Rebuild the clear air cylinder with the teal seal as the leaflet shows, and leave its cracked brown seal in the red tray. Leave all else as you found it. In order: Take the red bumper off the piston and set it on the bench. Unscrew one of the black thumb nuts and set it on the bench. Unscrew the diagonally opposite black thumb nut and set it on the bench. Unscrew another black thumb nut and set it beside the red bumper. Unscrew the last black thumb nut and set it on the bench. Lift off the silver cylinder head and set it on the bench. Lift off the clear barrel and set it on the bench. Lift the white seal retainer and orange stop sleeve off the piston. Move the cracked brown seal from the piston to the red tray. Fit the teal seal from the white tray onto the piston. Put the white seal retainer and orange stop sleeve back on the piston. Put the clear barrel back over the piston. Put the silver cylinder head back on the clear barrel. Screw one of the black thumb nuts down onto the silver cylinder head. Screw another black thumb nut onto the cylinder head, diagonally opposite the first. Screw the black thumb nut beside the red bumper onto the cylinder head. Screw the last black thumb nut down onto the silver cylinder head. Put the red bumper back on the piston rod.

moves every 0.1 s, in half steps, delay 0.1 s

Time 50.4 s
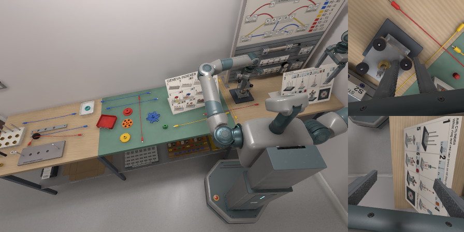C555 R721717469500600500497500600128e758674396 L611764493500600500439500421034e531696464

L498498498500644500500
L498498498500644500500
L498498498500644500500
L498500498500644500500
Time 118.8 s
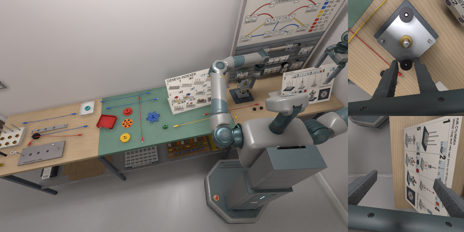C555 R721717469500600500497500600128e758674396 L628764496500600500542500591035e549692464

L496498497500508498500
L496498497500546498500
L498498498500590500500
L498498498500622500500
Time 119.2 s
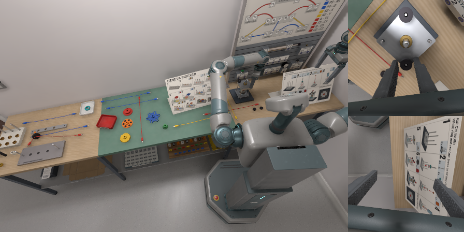C555 R721717469500600500497500600128e758673396 L628764496500600500553500585035e549693465

L498498498500636500500
L498498498500642500500
L498498498500644500500
L496498497502644500500
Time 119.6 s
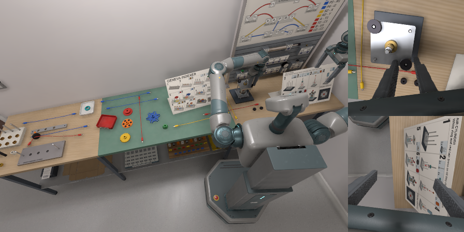C555 R721717469500600500497500600128e758674396 L629764496500600500594500535035e549695465

L498498498500644500500
L498498498500644500500
L498498498500644500500
L498500498500644500500
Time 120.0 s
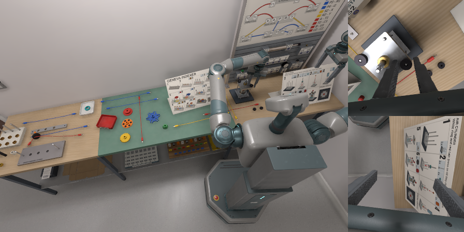C555 R721717469500600500497500600128e758674396 L628764496500600500589500455035e549699466

L498498498500642500500
L496498497500642500500
L498498498500644500500
L498498498500644500500
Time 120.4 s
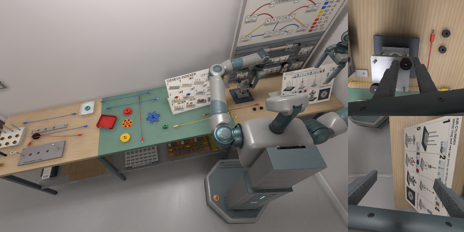C555 R721717469500600500497500600128e758674396 L629764496500600500519500402035e549702467

L498498498500644500500
L498498498500644500500
L498498498500644500500
L498498498500644500500
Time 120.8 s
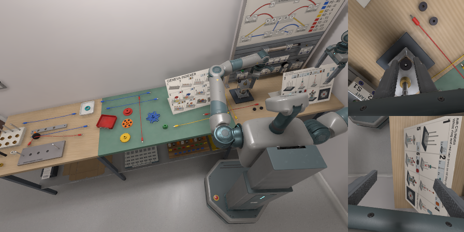C555 R721717469500600500497500600128e758674396 L629764496500600500450500413035e549704467

L496500497500644500500
L496498497500642500500
L496498497500642500500
L498498498500644500500
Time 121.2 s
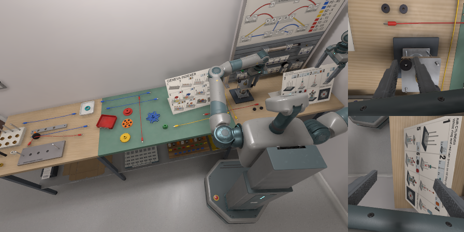C555 R721717469500600500497500600128e758674396 L628764496500600500403500477035e548706467

L498498498500636500500
L498498498502598500500
L498498500502554500500
hold
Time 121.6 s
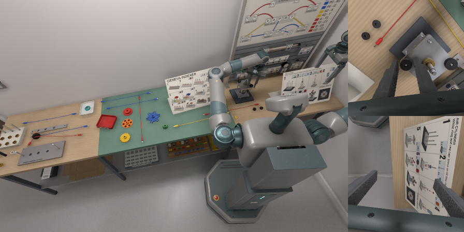C555 R721717469500600500497500600128e758674396 L628764496500600500413500550035e549707467

L498498498500506500500
L498498498
L498498498500500500466
hold
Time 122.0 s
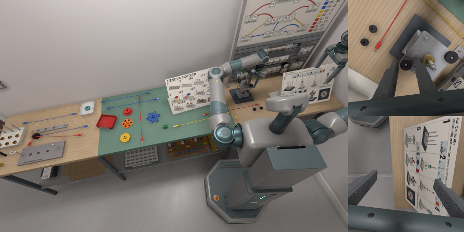C555 R721717469500600500497500600128e758674396 L628764496500600500418500557035e549707467

hold
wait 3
L498498498500454500500
L498498498500410500500
L498498498500374500500
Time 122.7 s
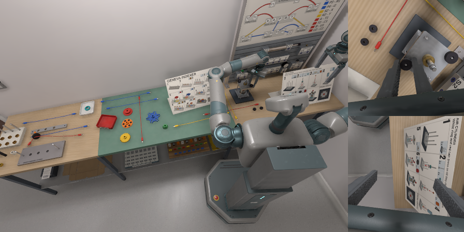C555 R721717469500600500497500600128e758674396 L629764496500600500415500553026e549707467

L498498498500362500500
L498498498500358500500
L498498498500356500500e503484496
L498498498500356500500
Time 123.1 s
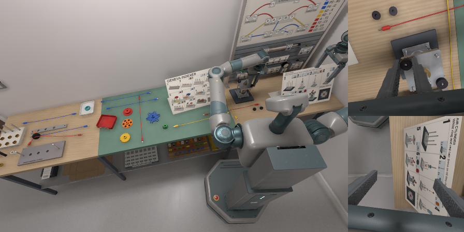C555 R721717469500600500497500600128e758674396 L629764496500600500402500482026e549706467

L496498497500356500500
L496498497500356500500
L496498497500356500500
L496498497500356500500
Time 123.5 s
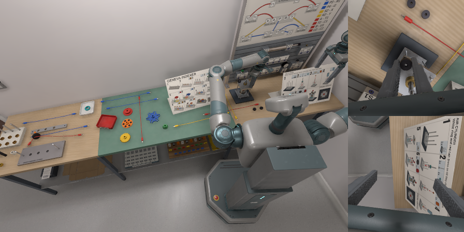C555 R721717469500600500497500600128e757674396 L629764496500600500445500416026e549703467

L496498497500356500500
L496498497500356500500
L496498497500356500500
L496498497500358500500
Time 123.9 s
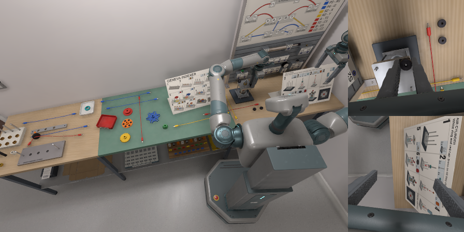C555 R721717469500600500497500600128e757674396 L629764497500600500524500403026e549701466

L496498497500358500500
L496498497502356500500
L496498497502356500500
L496498497502356500500
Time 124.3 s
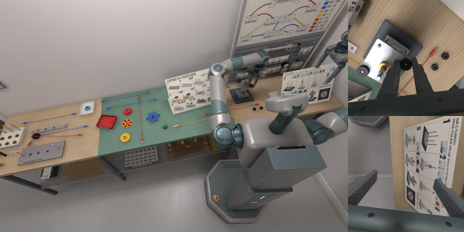C555 R721717469500600500497500600128e757674396 L629764497500600500587500450026e549699466

L496498497500356500500
L498498498500356500500
L498498498500356500500
L498498498500356500500
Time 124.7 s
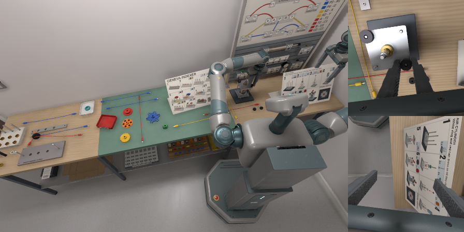C555 R721717469500600500497500600128e757674396 L629764497500600500596500529026e549696465

L498498498500364500500
L498498498500402500500
L498498498500446500510
L496498497500478500508
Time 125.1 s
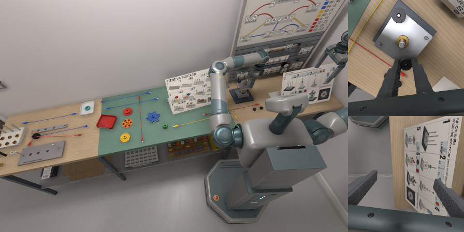C555 R721717469500600500497500600128e757674396 L628764497500600500550500587026e549693464

hold
hold
L498496498500508500500
L498498498500546500500
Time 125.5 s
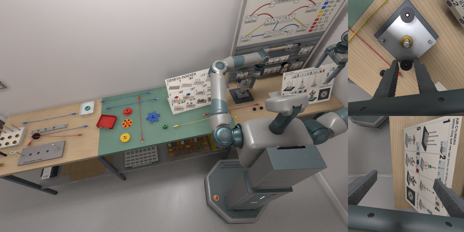C555 R721717469500600500497500600128e757674396 L628764496500600500541500591034e549692464

L498498498500590500500
L498498498500622500500
L498498498500636500500
L498498498500642498500
